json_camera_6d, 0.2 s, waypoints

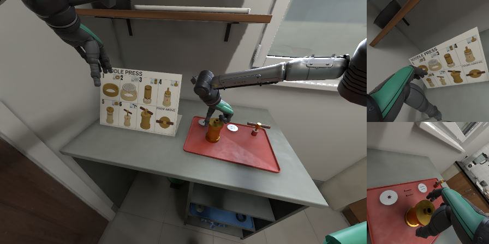R 148 1 552, -5 78 63, 93 -19 30, 83, tips 15 -2 124, 24 95 126, 6 96 126, -10 40 66, -22 39 59. L -248 -145 378, -3 78 63, 21 62 -76, 96, tips 15 12 123, 21 -106 124, 4 -106 125, -13 -107 122, -28 -104 102. Base. Camera 450, 3 -78 -63
{"right": {"position": [0.148, 0.001, 0.552], "rotation": [-0.354, -0.599, 0.719, 0.934, -0.187, 0.304], "gripper": 0.083, "thumb": [0.015, -0.002, 0.124], "index": [0.024, 0.095, 0.126], "middle": [0.006, 0.096, 0.126], "ring": [-0.010, 0.040, 0.066], "little": [-0.022, 0.039, 0.059]}, "left": {"position": [-0.248, -0.145, 0.378], "rotation": [0.977, -0.105, 0.183, 0.209, 0.620, -0.756], "gripper": 0.096, "thumb": [0.015, 0.012, 0.123], "index": [0.021, -0.106, 0.124], "middle": [0.004, -0.106, 0.125], "ring": [-0.013, -0.107, 0.122], "little": [-0.028, -0.104, 0.102]}, "base": [0.000, 0.000, 0.000]}

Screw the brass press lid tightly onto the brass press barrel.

{"right": {"position": [0.148, 0.000, 0.552], "rotation": [-0.751, -0.441, 0.492, 0.659, -0.448, 0.604], "gripper": 0.083, "thumb": [0.015, -0.003, 0.124], "index": [0.024, 0.096, 0.126], "middle": [0.006, 0.096, 0.126], "ring": [-0.010, 0.040, 0.065], "little": [-0.021, 0.039, 0.059]}, "left": {"position": [-0.248, -0.145, 0.378], "rotation": [0.977, -0.105, 0.184, 0.209, 0.621, -0.756], "gripper": 0.096, "thumb": [0.015, 0.012, 0.123], "index": [0.021, -0.106, 0.124], "middle": [0.004, -0.106, 0.125], "ring": [-0.013, -0.107, 0.122], "little": [-0.028, -0.104, 0.102]}, "base": [0.000, 0.000, 0.001]}
